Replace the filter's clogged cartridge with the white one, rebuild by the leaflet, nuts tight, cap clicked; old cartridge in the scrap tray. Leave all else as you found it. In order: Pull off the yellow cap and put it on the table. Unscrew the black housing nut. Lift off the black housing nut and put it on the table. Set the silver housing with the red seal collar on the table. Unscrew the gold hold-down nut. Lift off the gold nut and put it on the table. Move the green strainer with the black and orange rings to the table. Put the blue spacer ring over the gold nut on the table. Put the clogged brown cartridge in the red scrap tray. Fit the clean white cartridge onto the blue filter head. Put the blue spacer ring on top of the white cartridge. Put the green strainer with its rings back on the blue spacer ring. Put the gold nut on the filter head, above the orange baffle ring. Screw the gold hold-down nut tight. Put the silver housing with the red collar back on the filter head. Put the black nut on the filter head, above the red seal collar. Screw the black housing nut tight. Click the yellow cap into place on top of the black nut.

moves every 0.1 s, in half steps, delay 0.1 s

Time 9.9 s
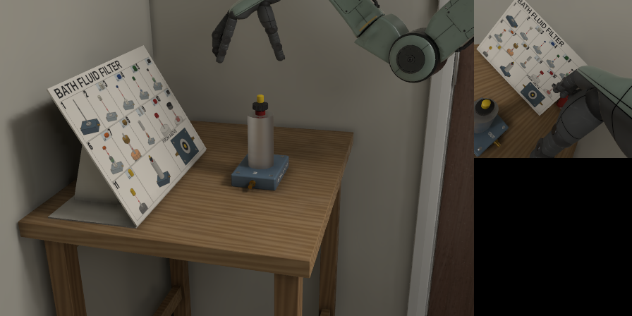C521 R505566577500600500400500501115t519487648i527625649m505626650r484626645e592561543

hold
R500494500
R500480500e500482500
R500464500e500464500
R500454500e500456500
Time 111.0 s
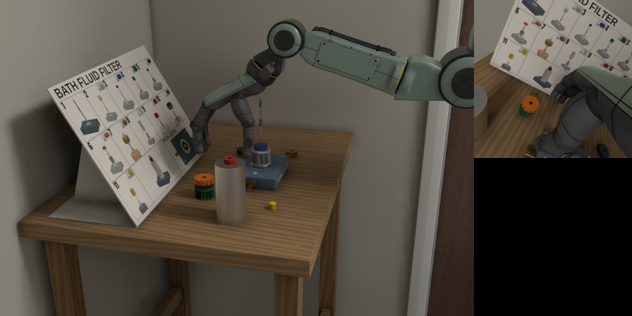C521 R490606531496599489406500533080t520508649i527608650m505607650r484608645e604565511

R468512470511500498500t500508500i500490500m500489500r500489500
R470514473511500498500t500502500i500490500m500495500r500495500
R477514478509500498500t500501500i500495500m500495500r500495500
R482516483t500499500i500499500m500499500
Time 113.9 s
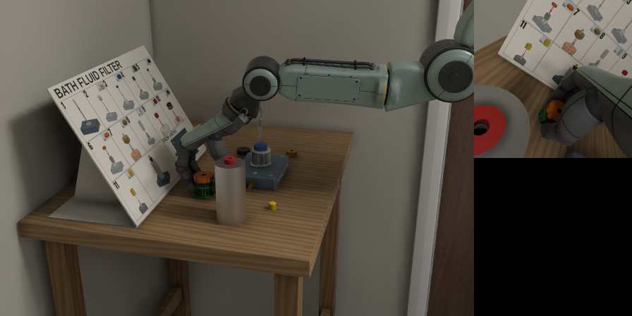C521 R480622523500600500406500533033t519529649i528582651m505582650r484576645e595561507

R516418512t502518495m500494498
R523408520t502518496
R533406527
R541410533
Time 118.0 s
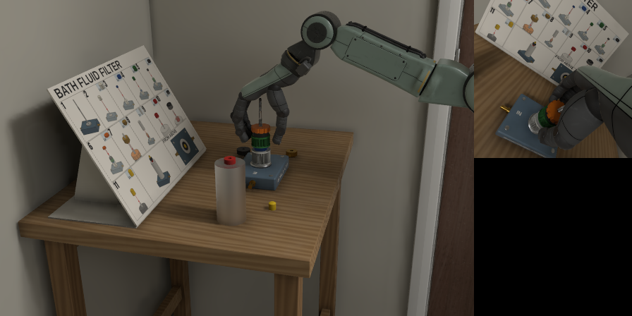C521 R510604548500600500406500533053t520520649i527592650m505592650r484592645e617570512

R501440501
R505452514
R508474530
R507498553499502499500
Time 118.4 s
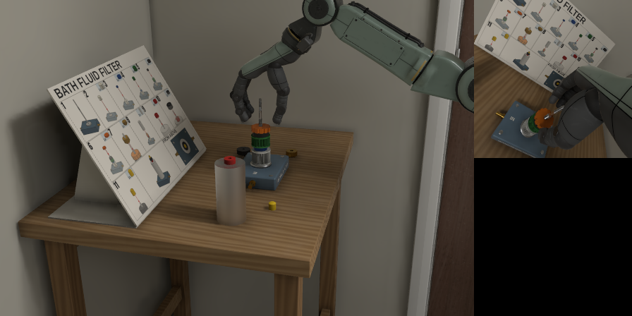C521 R511592549499600500406499533053t520520649i527592650m506592650r484593645e614569514

R502520574500504500500
R507536580500504500500t499504500i500496500m500496500r500496500
R519546572t499505500i500495500m500495500r500495500
R538552560503502500500i500495500m500495500r500495500
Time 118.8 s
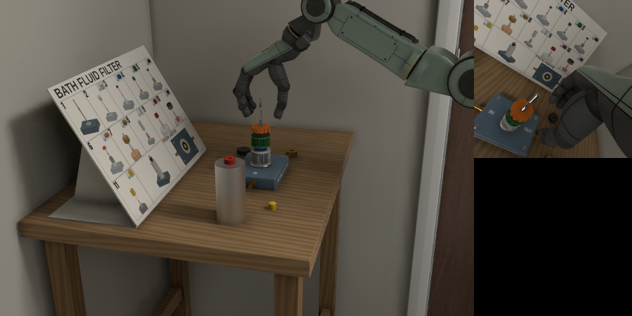C521 R512596563500600499406500535051t520521649i527591650m506591650r484592645e613568519

R561558544503504500500t500504500i500496500m500496500r500496500
R569564535t500502500i500498500m500499500
R563566532500504500500t501508499i500495499m500498499
R545560527t500501500i500499500m500499500
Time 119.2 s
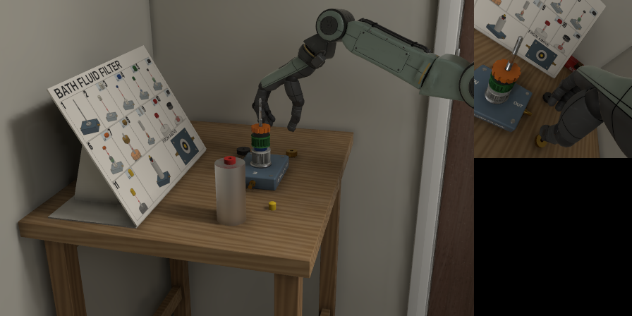C521 R524609574500600500407500537040t519526649i527585650m506586650r484586645e621570519

R524550518t500504500i500497500m500498500
R509532510t500498501i500502501m500500501
R503512503
hold
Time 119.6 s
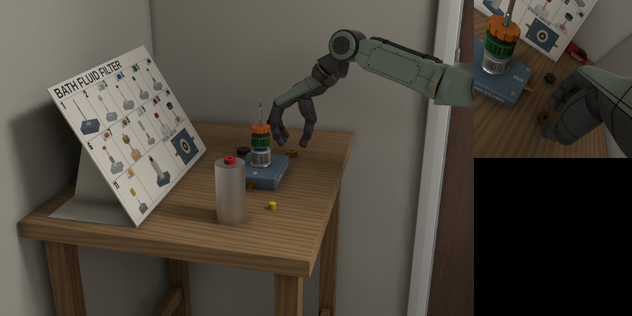C521 R530619579500600499407500538034t520530649i527583650m506584650r484585645e626572518

hold
R500500500
hold
R500504500
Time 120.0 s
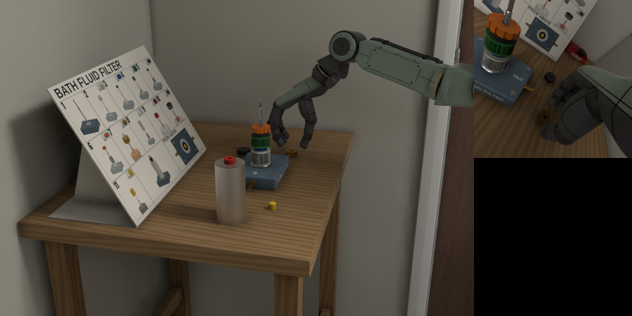C521 R530620579500600500408500538037t520528649i527585650m506585650r484585645e626572518

R499514499
R497524500
R499524501
R500516500t500503500i500496500m500497500r500498500
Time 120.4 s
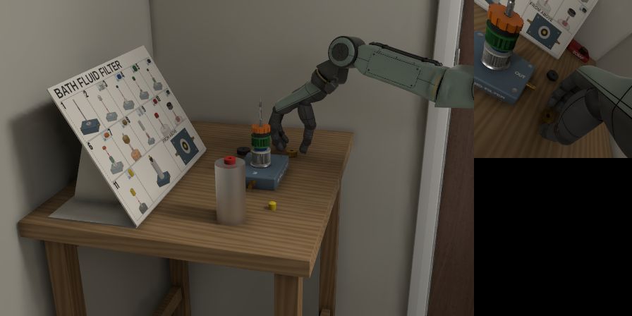C521 R530623579500600500408501538037t520528649i527585650m506585650r484585645e626572518

R500508500t500507500i500493500m500493500r500495500
R500504500t500510500i500490500m500491500r500492500
R500502500t500506499r500490500
R500504500t500500499i500498499m500494499r500495500
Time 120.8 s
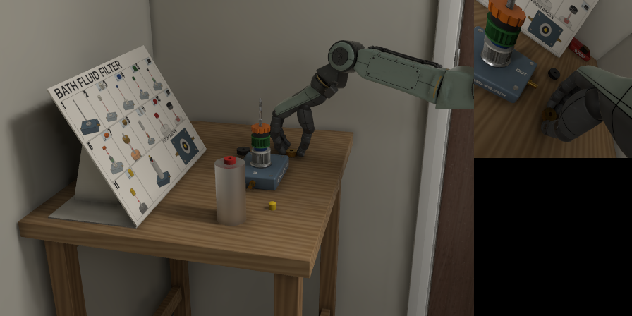C521 R530625579500600500408500538023t520535649i527578651m506577650r484579645e626572518

Rt500504499i500495499m500499499r500495500
Rt501511498i500492498m500498499r500495500
Rt501516496i500489497m500498499
Rt502517496i500488497m500497499
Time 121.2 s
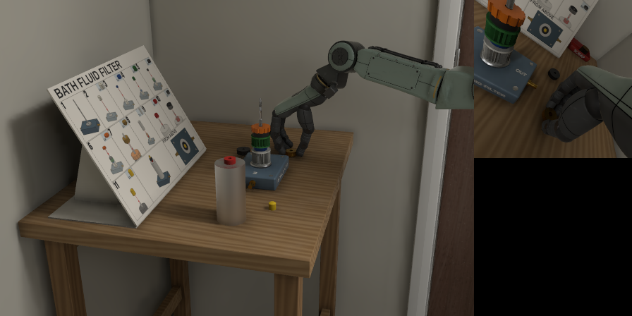C521 R530625579500600500408500538020t519536649i527577651m506574649r484571645e626572518

R501498499r500498500
R499482496
R495460491i499486496
R487434479
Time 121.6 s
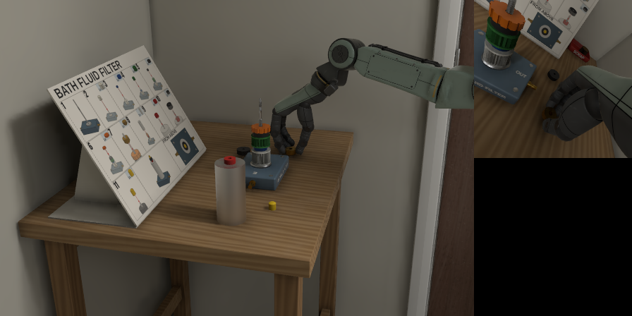C521 R530622578500600500408500538018t519538649i528578651m506573649r484569645e626572517

R479418468500498500500
R472412460
R470410454500498500500
R469410453
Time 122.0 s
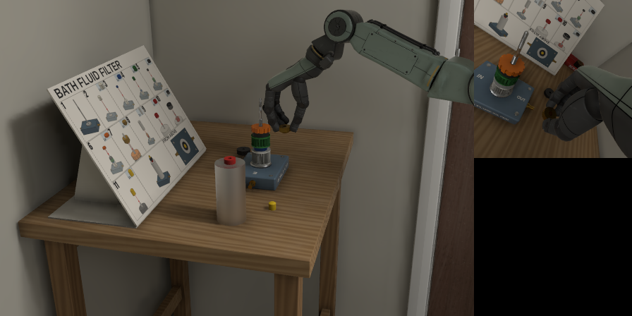C521 R525604571500600500407500537018t519538649i527578651m506573649r484569645e623571517

R466412450499496499500
R465414446
R463416444499496499500
R465426446
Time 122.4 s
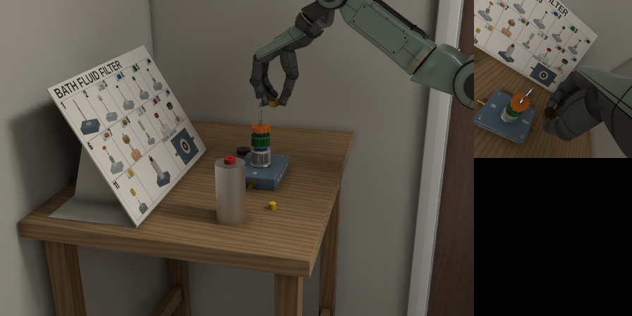C521 R518585559500600500406500535018t519538649i527578651m506573649r484569645e616569517

R467442451500498500500
R474468462
R483494472497498500500t504514496m500498499
R492514485
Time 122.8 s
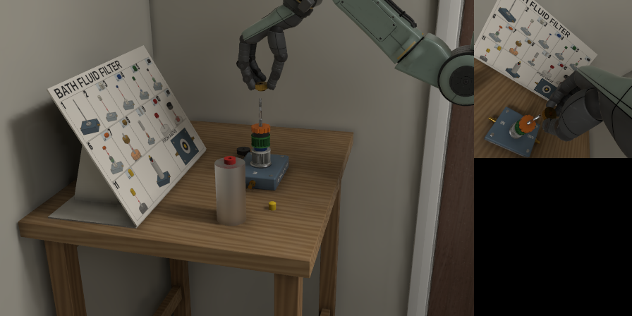C521 R511575550500600501406500534018t519538649i527578651m506573649r484569645e607566517

R497524497
R500524500
R500516500
R500508500501500501500
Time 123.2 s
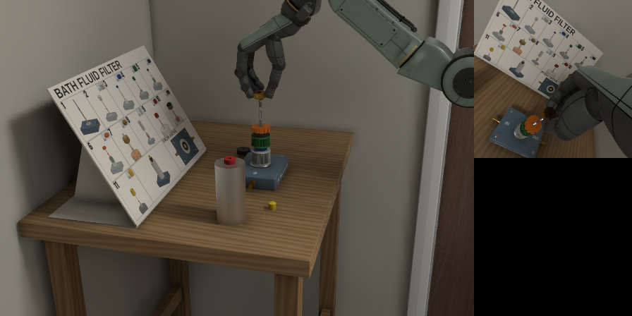C521 R510580548500600500406500534018t520538649i527578651m505572649r484569645e608567516

hold
hold
R500502500
R500518500
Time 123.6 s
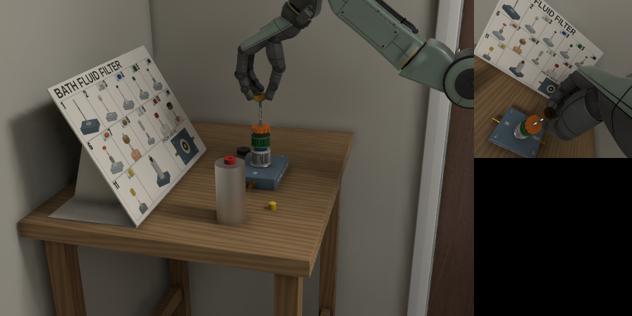C521 R510580548500600500406500534018t520538649i527578651m505572649r484569645e609567515

R500538500
R500550500
R500550500t501511497i499489497m500499500
R500538500t500504499i500496499
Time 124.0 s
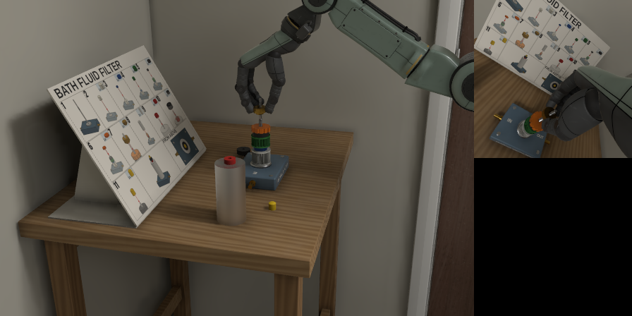C521 R510589549500600500406500533018t520538649i527578651m505572649r484569645e612568514

R500524500t500499500i500501500m500501500
R500510500r500501500
R500504500t501500500i500501500m500502500r500502500
Rt501500500i500501500m500502500r500502500
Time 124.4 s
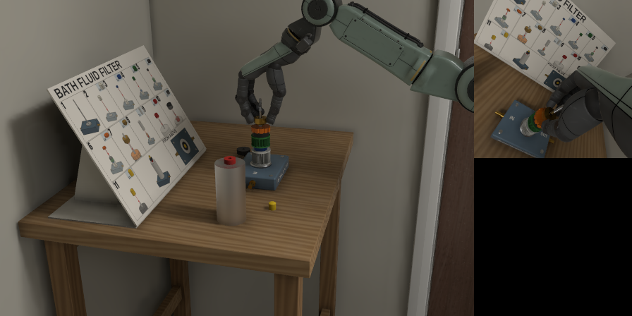C521 R511594549500600500406500533022t520535649i527579651m505573649r484569645e614569513

Rt501498500i500503500m500503500r500504500
Rt500494499i500506499m500507500r500509500
Rt500491499i500506499m500509501r500512500
Rt499494500i500503499r500511500
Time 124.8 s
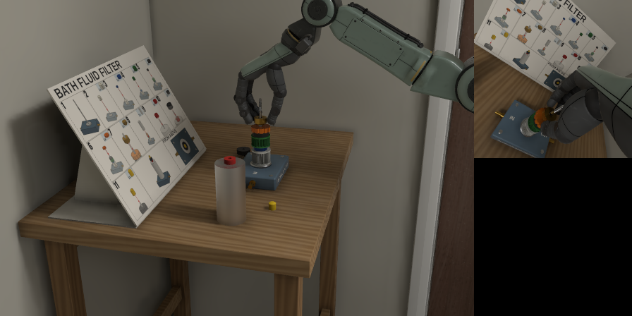C521 R510594549500600500406500534031t520531649i527583651m505579649r484577645e614569513

Rt499500500i500499500m500502501r500504500
R498500491497490500500t500501500i500499500m500501500r500502500
R494500481496476501500i500499500
R493500477496470501500
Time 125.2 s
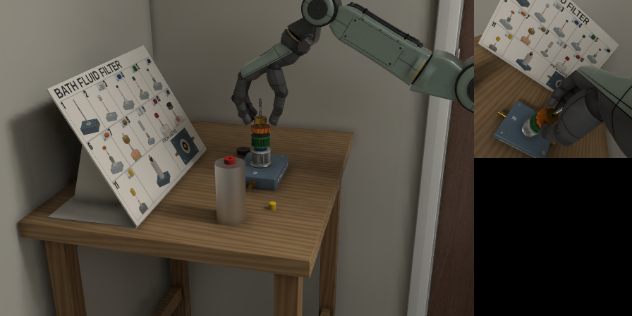C521 R510594547500600499404500528036t520528648i527584650m505583650r484584645e614569513

R496500474496470501500
R499500474496470501500
R501502475494470500500
R506502473494470500500
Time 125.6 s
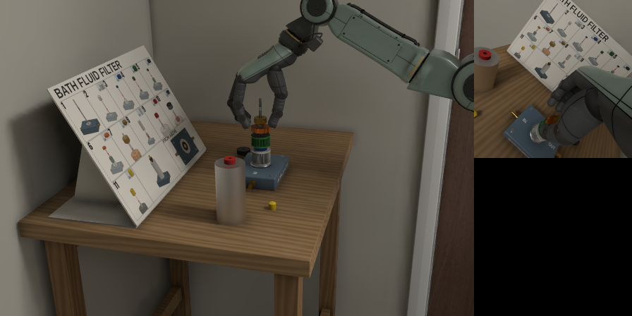C521 R509594541500600496400500505036t520528648i527584650m505584650r484585645e613569515

R509502474494470500500
R513500475493468498500
R516500475493470498500
R528500489494480500500
